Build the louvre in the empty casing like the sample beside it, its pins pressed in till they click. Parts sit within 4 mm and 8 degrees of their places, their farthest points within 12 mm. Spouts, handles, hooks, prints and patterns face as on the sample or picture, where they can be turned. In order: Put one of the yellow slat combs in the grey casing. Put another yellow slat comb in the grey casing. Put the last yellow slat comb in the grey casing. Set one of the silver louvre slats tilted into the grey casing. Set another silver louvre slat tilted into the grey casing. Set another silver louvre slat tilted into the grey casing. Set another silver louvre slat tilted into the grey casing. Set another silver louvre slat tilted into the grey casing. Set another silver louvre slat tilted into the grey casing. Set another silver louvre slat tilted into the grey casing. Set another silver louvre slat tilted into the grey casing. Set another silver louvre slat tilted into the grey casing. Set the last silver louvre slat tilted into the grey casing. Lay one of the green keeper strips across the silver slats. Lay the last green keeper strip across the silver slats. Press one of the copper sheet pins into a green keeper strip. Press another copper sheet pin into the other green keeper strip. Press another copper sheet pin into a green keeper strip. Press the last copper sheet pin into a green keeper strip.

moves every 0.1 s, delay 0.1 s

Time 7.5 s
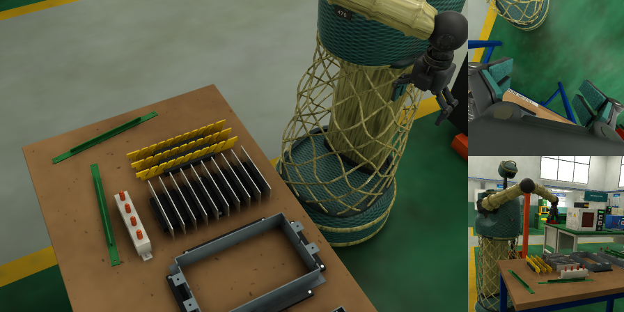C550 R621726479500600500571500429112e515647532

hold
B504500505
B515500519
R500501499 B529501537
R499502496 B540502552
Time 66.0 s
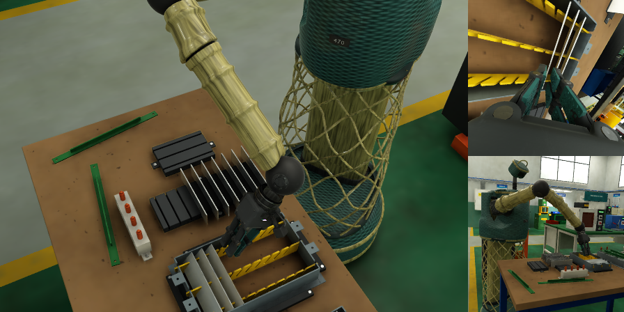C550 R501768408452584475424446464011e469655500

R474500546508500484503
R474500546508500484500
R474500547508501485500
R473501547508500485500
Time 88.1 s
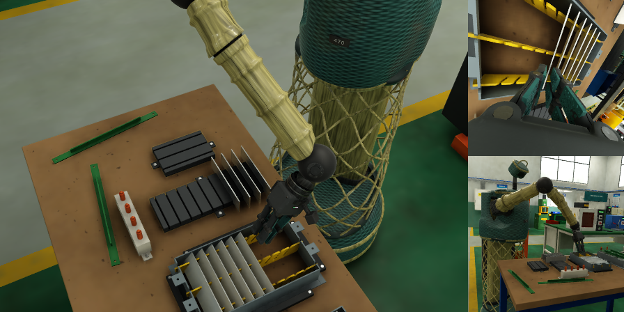C550 R521768417452584475424446464011e478648497

R477501548508500485503
R477501549508500485500
R477500548508501485500
R476501548508501485500
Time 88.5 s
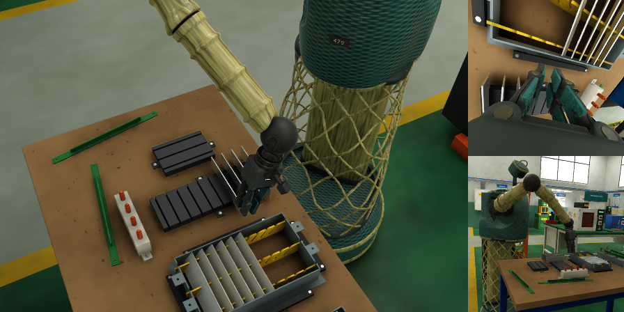C550 R511768438472595485415468459014e455648517

R477502546508500485504
R479503544508500486500e461518552
R484505535507500489500
R489509523505500493500
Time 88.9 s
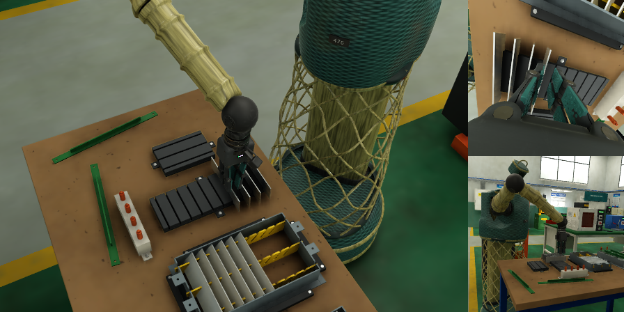C550 R501768458493600496410492457018e436653540

R495508511503500496500
hold
R500500501
hold
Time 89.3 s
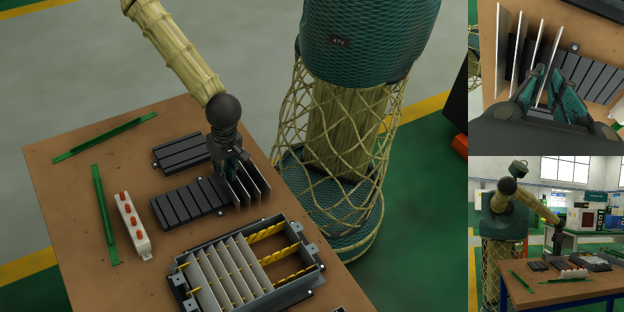C550 R498771464500600500410500457018e431657547

hold
R500506500
R500512500
R500513500499500501500
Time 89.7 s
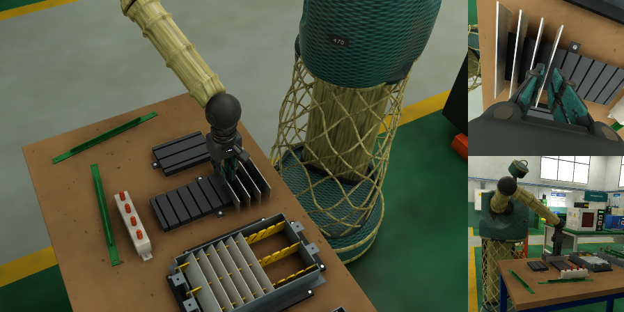C550 R498772464500600500410500457018e431657547

R500511500
R501506500
hold
hold
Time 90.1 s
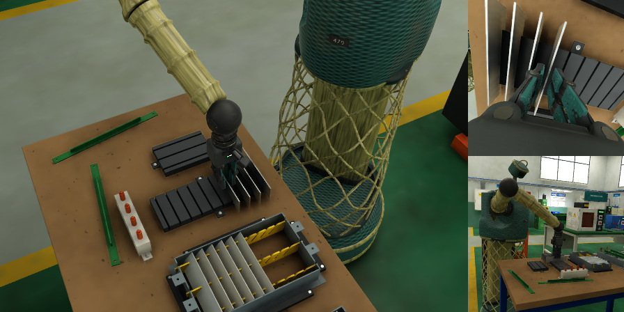C550 R498777464500600499410499457018e432659545

R500500500500500500482
hold
hold
hold
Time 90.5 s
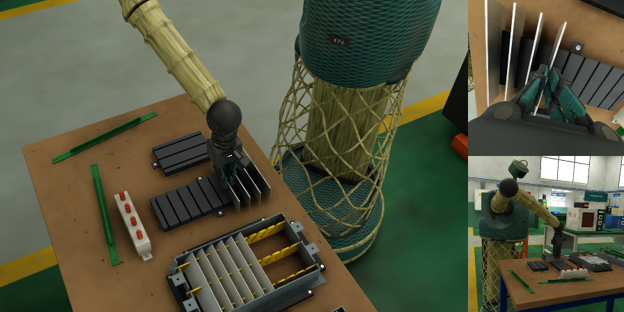C550 R498777464500600499410499457002e432659545

R501498500
R501493500
R500487500
R500478500
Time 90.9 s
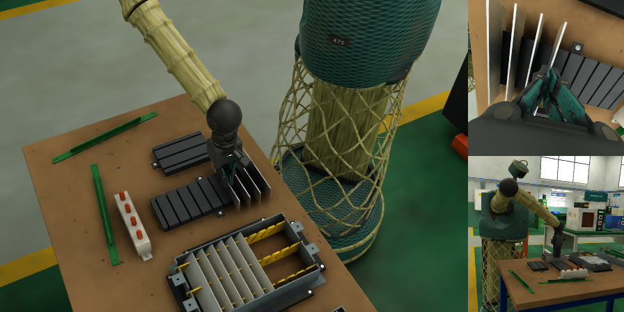C550 R498776464500600499410499457002e432658545

R502472498
R510471487498500504500
R518475473496500509500
R526486463495500513500e533480454
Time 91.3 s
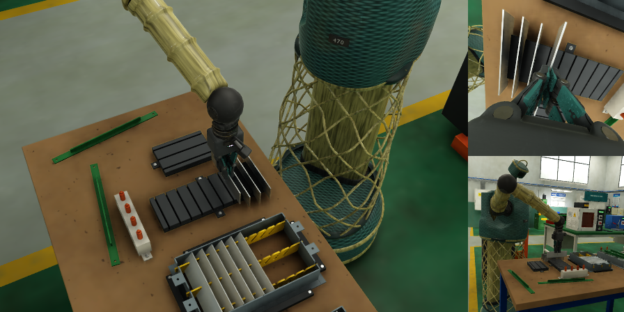C550 R499765462498600498410497457002e433652546

R530496458494500514500
R530502457494500514500
R529502458493500514500
R530502457493500515500
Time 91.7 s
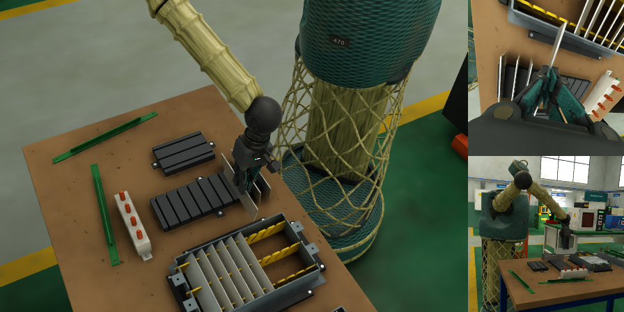C550 R511762445478597491412476458002e450645524

R530502457493500515500
R530503456493500515500
R529503457493500514500
R527503460493500514500
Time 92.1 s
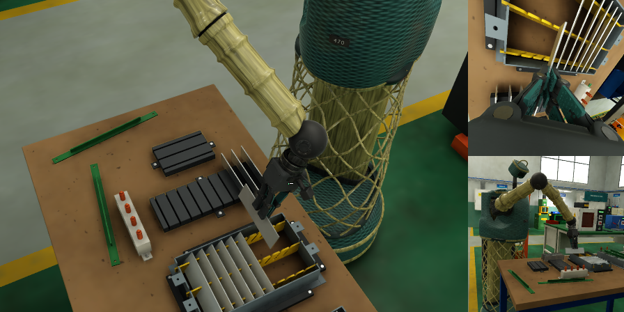C550 R524763426457589482420454462002e474642502

R524504464493500512500
R515506473495500509500
R505507483497500506500
R500505492
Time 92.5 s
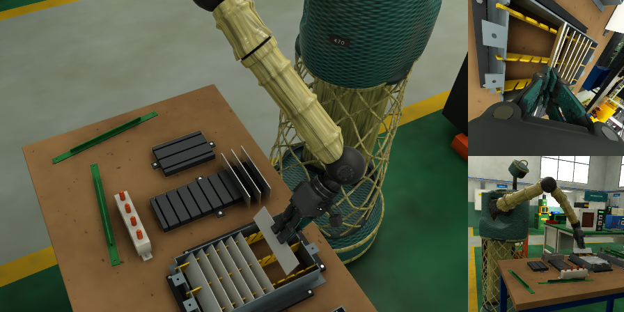C550 R533765411442578476429438467002e495645488

hold
hold
hold
R499502500
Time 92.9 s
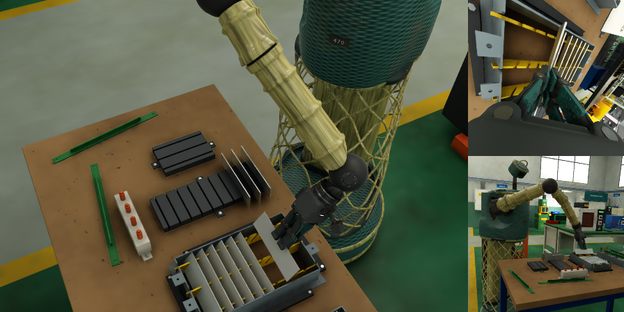C550 R533766409441576474431436467002e498647487

R497504499
R496506497
R495507496
R492510497498499500500
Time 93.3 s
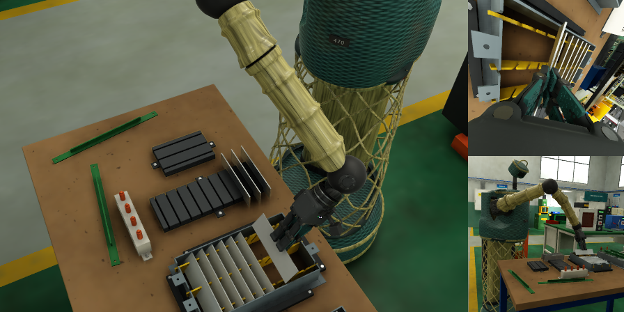C550 R532768408441577475431436467002e497648486

R489513497497498499500
R488514497498498499500
R489514495
R490513495
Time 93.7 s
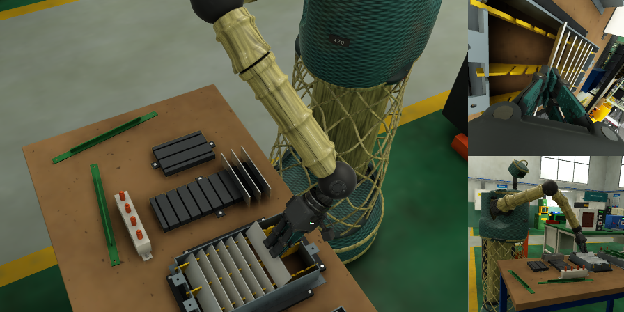C550 R528773407442576471431435468002e495651486

R492511496
R495506498
hold
hold
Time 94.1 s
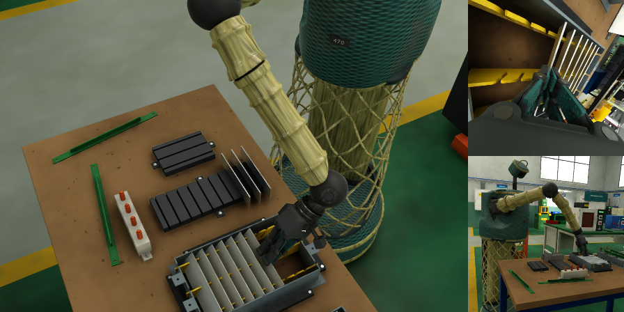C550 R524778405442576471431435468002e494655485

hold
hold
R500500500500500500510
R500500500500500500503
R501499500
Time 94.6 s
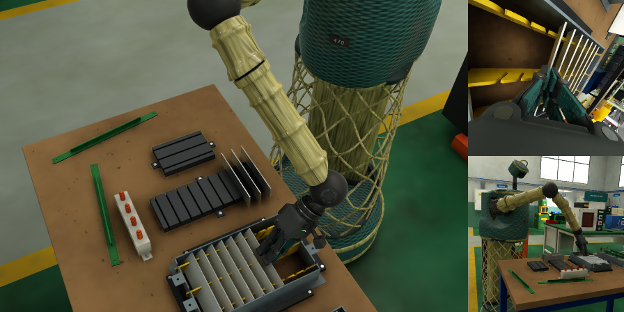C550 R524778405442576471431435468005e494655485

R506493503
R510486507
R511479518502500497500
R507476530503500493503
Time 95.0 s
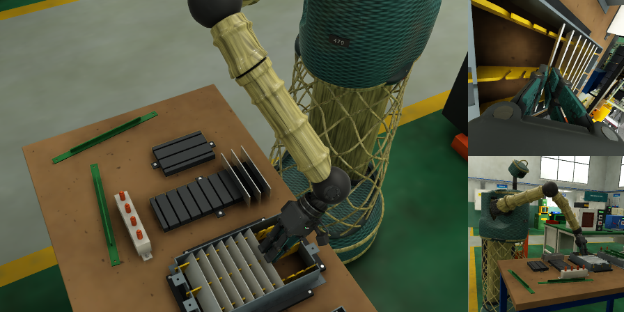C550 R527775406442576471431435467008e494652486

R496483541505500489500e460484528
R484492547507500486500
R478499549508501485500
R477500549508501485503
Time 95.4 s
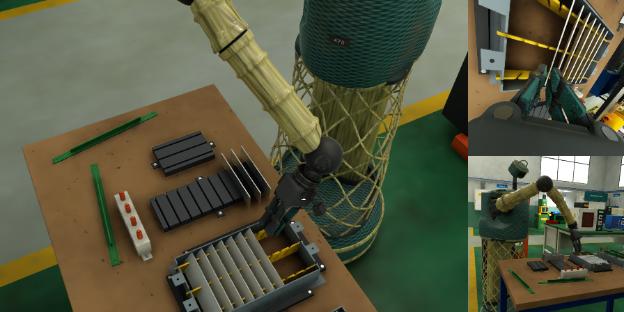C550 R526768423454586476423449463011e479645497

R478500549508500485500
R478501549508500485500
R477502549508500485500
R477502548508500485504
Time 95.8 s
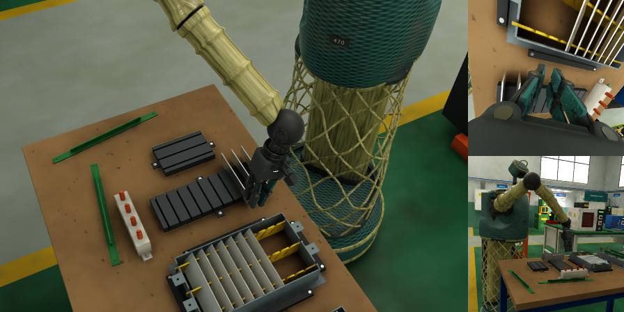C550 R516768444474596486414471459014e456645517

R479503546508500486500e455517553
R481504542508501487500
R486507530506501491500
R492509517503500495500
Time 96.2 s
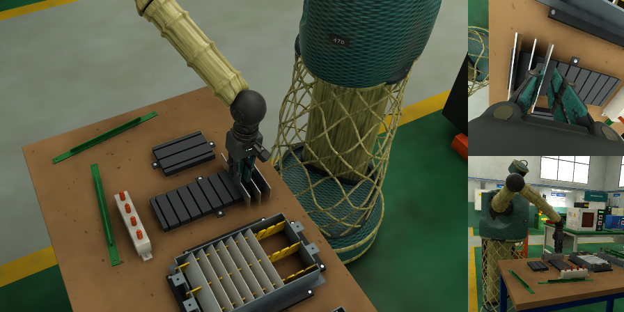C550 R507769463495600496410494457018e437651540

R498506507502500497500
R500502502
hold
hold
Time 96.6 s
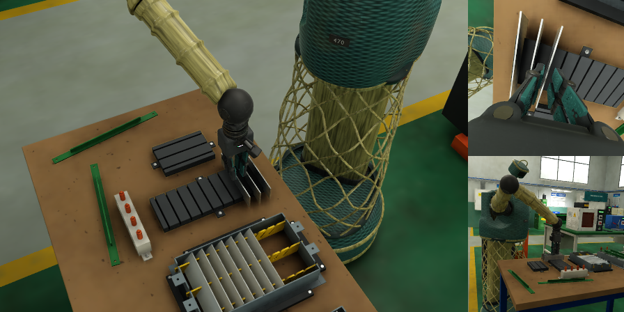C550 R505771468500600499410500457018e433654545

R500505500
R500511500
R500513500
R500511500500500501500
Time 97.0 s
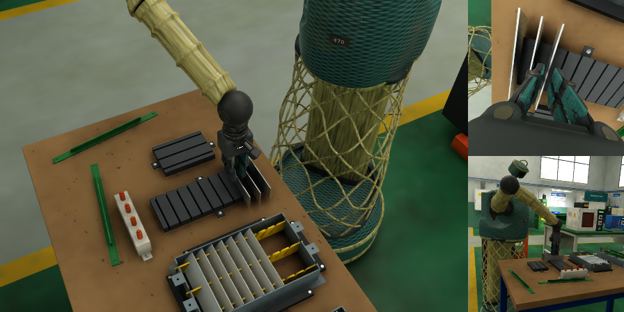C550 R505774468500600499410500457018e433655544

R501506500
hold
hold
R500500500500499500482
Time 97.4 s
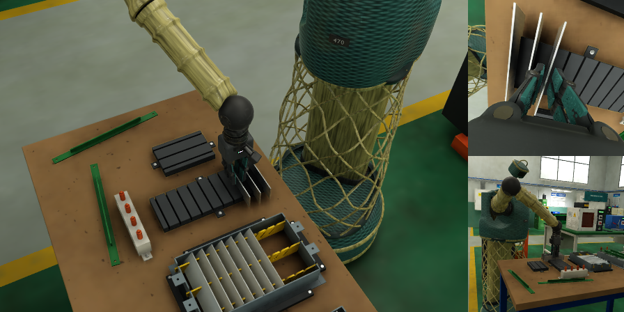C550 R505777468499600499410499457018e434656542

hold
hold
hold
R500499500
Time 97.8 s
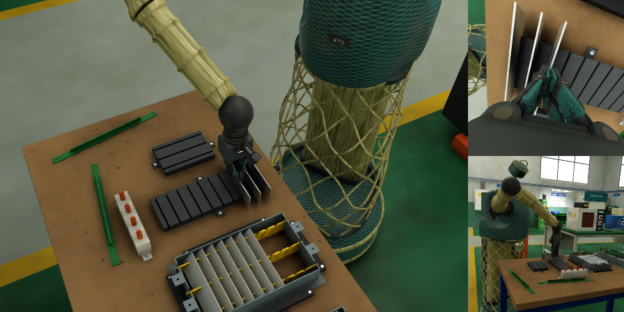C550 R505777468499600499410499456002e434656542

R500494500
R500486500
R500478500
R502472497500500501500
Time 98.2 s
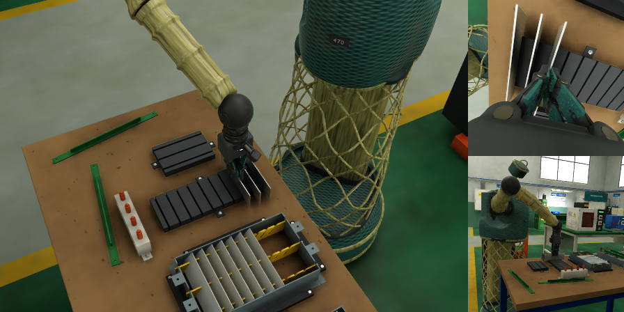C550 R505774468500600499410499457002e434655543

R509471486498500504500
R518475474496500509500
R525486463495501512500
R529496458494501514500e544486445
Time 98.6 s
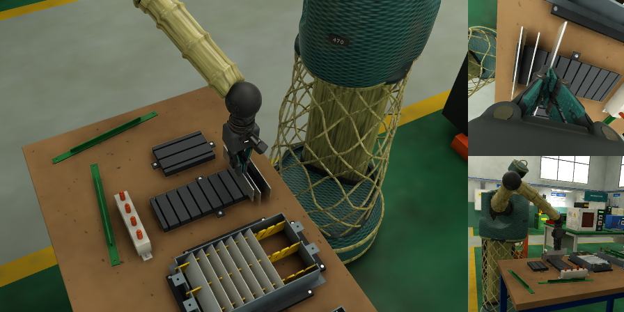C550 R508762462493600496410492457002e439646539

R530501456494500515500
R528503457493500514500
R529503457493500514500
R529502457493500515500
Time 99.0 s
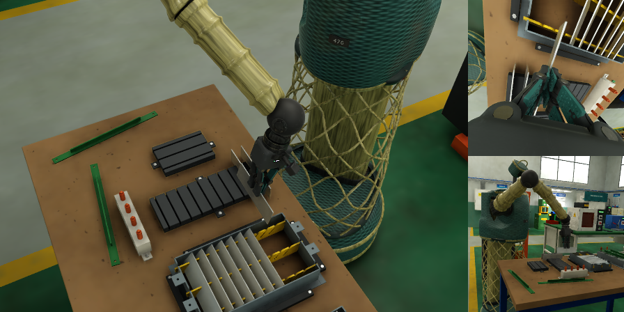C550 R520762444472595489414470459002e460641516

R529502457493500515500
R529503457493500514500
R526504460493500514500
R522504463494500512500
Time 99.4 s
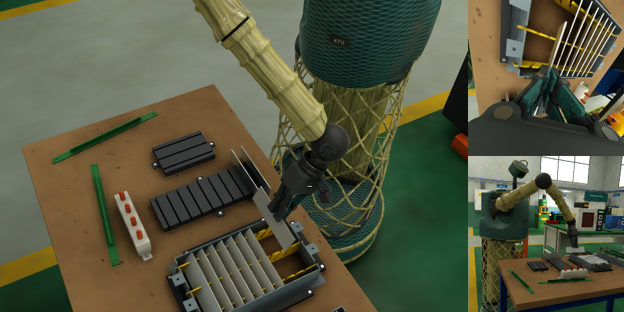C550 R533763425453586480422449463002e485641496

R514505473495500509500
R506507484497500505500
R500505493
hold
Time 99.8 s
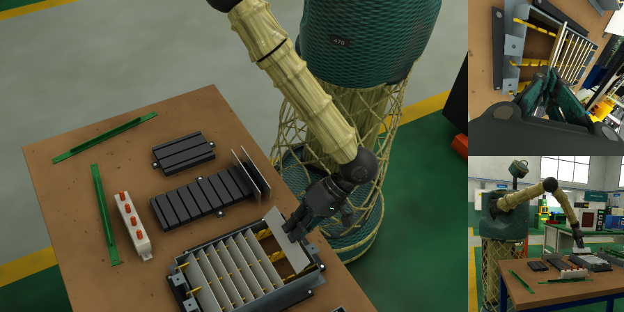C550 R540766413441577475430436468002e502644486

R500499500500500501500
hold
hold
hold
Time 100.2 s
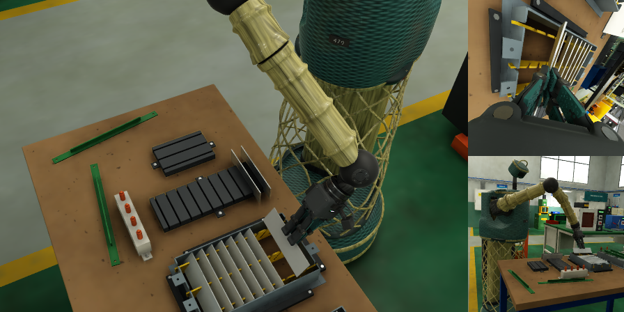C550 R540766412441576475431436468002e503645485

hold
R499500501
hold
hold
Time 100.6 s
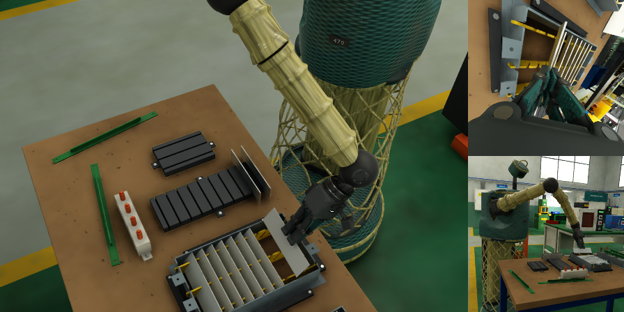C550 R539766412441576475431436468002e503645485

hold
R499501500
R497504499
R495506498
R494507497499499500500
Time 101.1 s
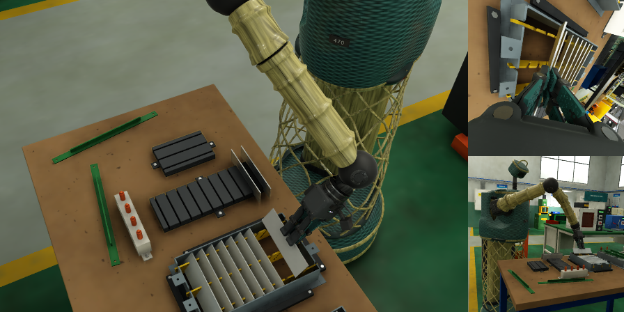C550 R539767412441576475431436468002e502645485

R492510497498498499500
R490513497497497499500
R488515496
R489514495
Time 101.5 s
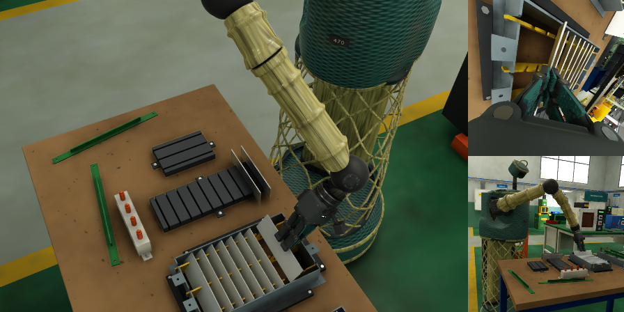C550 R535771410442576472431435468002e500648485

R490512495
R492510496
R495506498
hold
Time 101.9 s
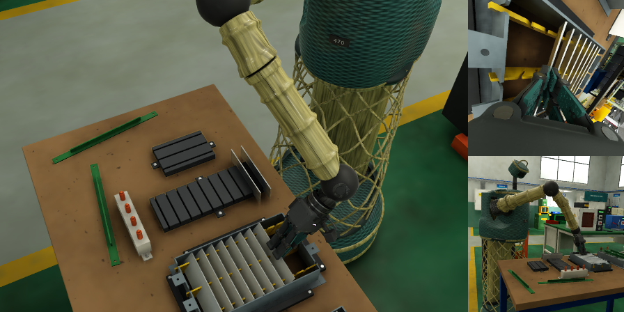C550 R531777408442576471431435468002e498652484

hold
hold
hold
R501500500
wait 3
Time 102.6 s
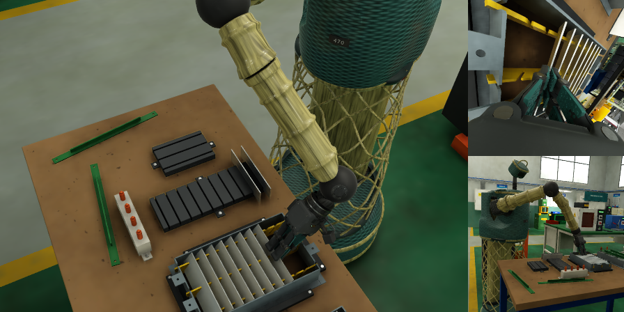C550 R530778408442576471431435467002e498652484

R500500500500500500510
R500500500500500500503
R501499500
R506493503
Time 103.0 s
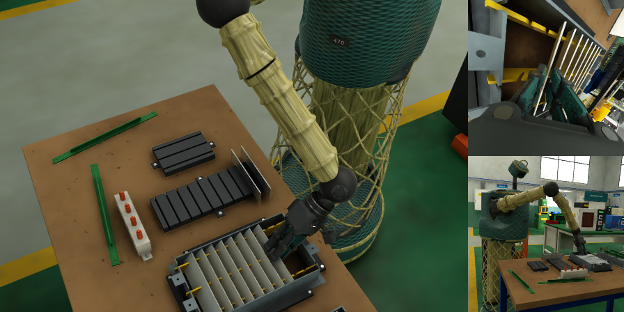C550 R530778408442576471431435467008e498652484

R510486507500500499500
R511479518502500496500
R507477531504500493503
R496483541505500490500
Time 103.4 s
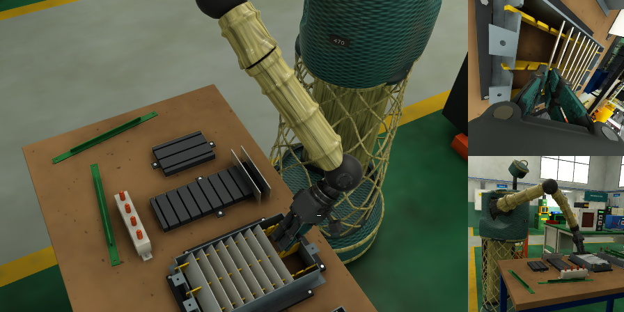C550 R534771414445579472429438466008e497648486

R486492547506501487503
R480498549508501485500
R478501549508500485500e440502541
R478501549508500485500
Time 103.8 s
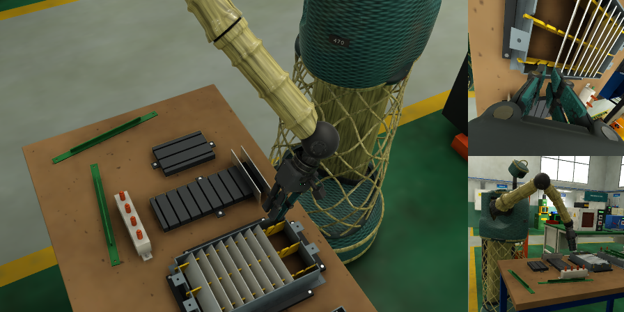C550 R528768434461590480419457462013e478641500

R478501549508500485503
R478501549508500485500
R479502549509500485500
R480503547508500486500
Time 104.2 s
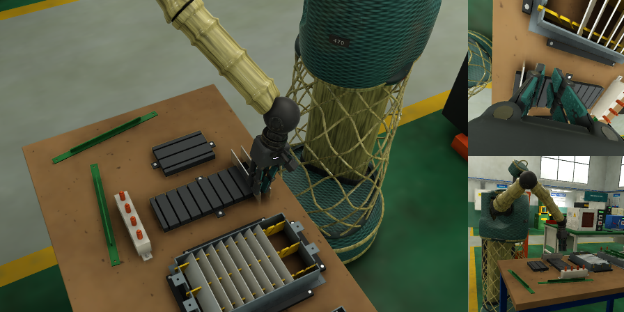C550 R519768455482598490412480458016e454644520

R482504542507500488500
R487507530506500491500
R493508517504500494500
R497506507
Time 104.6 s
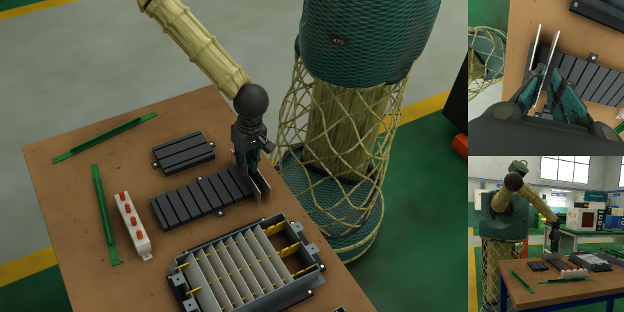C550 R512770470498600498410498456016e438649539

hold
hold
hold
R500506500
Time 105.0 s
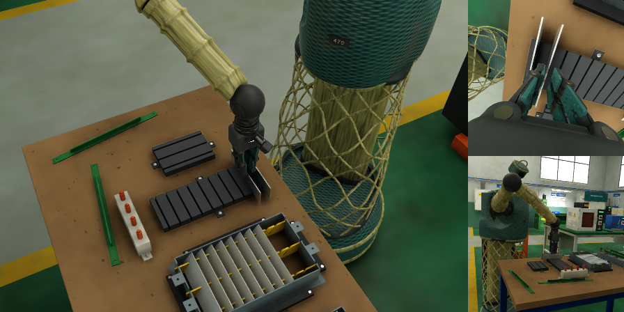C550 R512771472500600499410499456016e437650541

R501511500500501500500e499509495
R501513500
R500511500
R500506500
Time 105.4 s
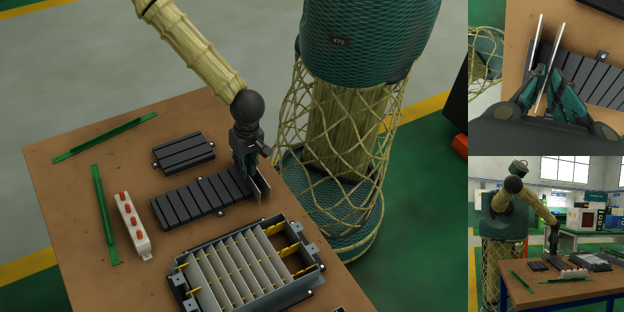C550 R512776471500600500410500457016e436653540

R501502500
hold
R501500500500500500484
hold
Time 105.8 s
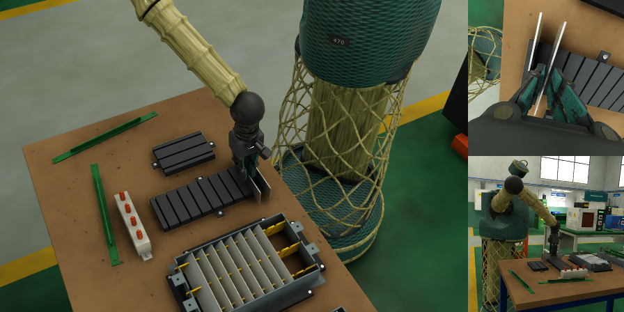C550 R512777471500600499410499457016e436654539

hold
hold
R500498500
R500493500
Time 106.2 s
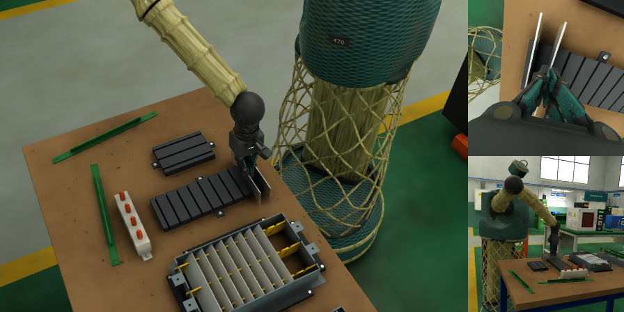C550 R512777471500600499410499457002e436654539

R500487500
R500479500
R502472497500500501500
R509471486499500505500
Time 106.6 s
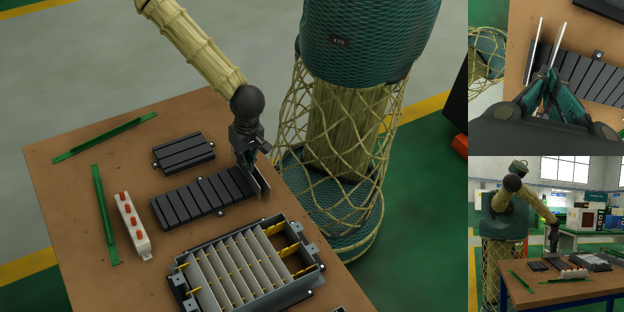C550 R512770471500600499410499457002e436651541

R517474473496500509500
R525486462495500512500
R528496457494500514500
R528502456493500514500e552490445
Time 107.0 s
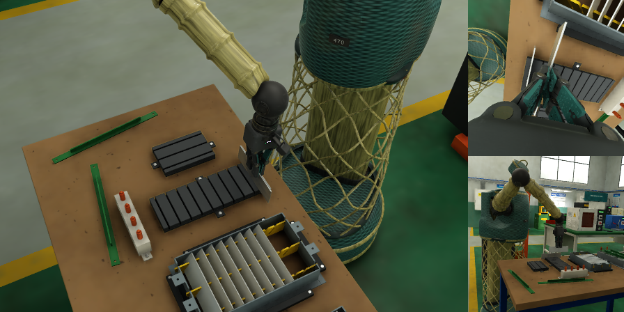C550 R520761459486599494411484458002e447641531

R528502456493500514500e554494448
R528502456493500515500e557496450
R528502456493500515500
R529503456493500515500
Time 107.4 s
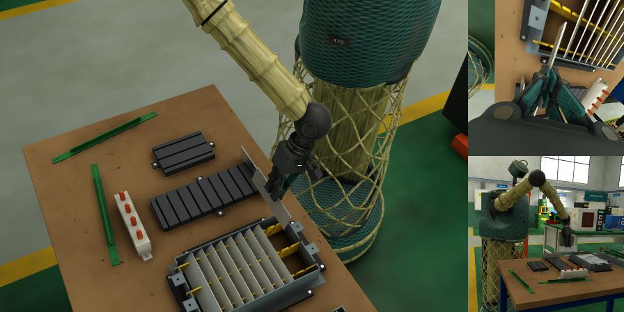C550 R532762440465592485416462461002e471638507

R527503457493500514500
R525504459493500513500
R521504463493500512500
R514506473495500509500
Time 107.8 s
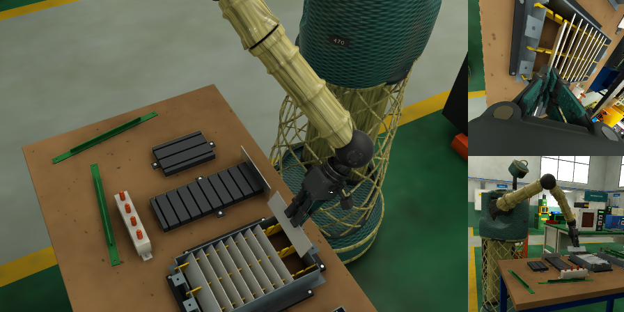C550 R543764421447582478426442465002e496639490

R506506483497500505500
R500504492
hold
R500500500500500501500
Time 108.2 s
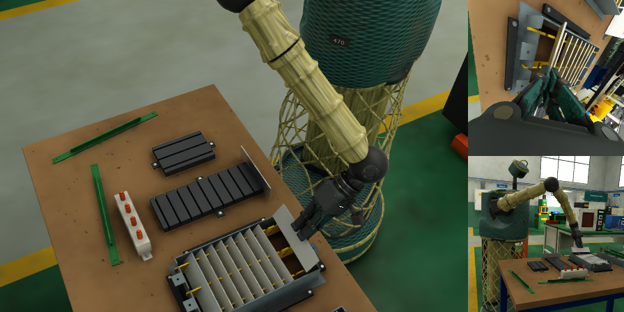C550 R546766415441577475430436468002e507643485

hold
hold
R497502499
R496504499
